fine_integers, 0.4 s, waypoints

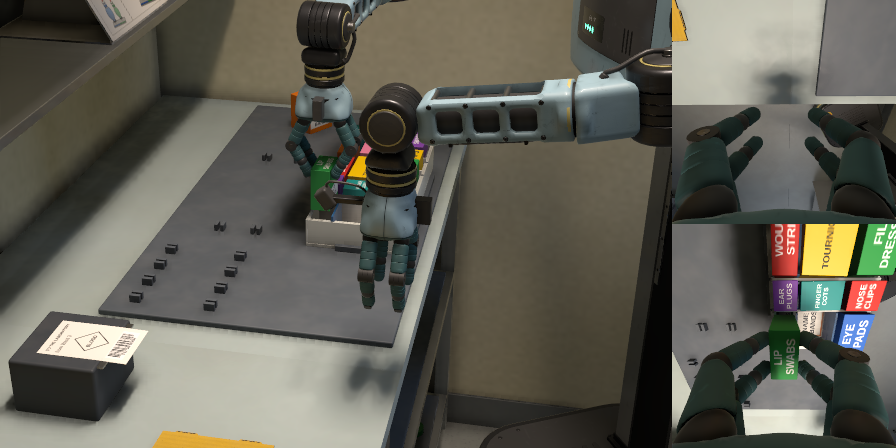R 521 -122 134, 0 0 -100, -87 49 0, 26, tips 19 -21 131, 19 22 131, -19 21 131, -19 -21 131. L 559 260 135, 0 0 -100, -51 -86 0, 49, tips 19 33 131, 19 -32 131, -19 -32 131, -19 32 131. Base. Camera 992 1365 810, -28 -85 -45, -95 31 0
52117,-12249,13409,-15809,27108,-28,2612,1866,-2064,13085,1857,2168,13095,-1857,2128,13067,-1857,-2120,13065,55940,25975,13482,-30260,8361,35,4859,1859,3250,13056,1857,-3229,13099,-1857,-3239,13102,-1857,3223,13101,0,0,0

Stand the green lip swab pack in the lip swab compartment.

52069,-12173,8860,-15875,27224,-16,1140,1867,-1631,12969,1857,1441,12879,-1857,1494,12877,-1857,-1496,12878,55931,25965,13489,-30249,8358,41,4853,1859,3230,13060,1857,-3263,13102,-1857,-3246,13107,-1857,3235,13106,7,11,-3
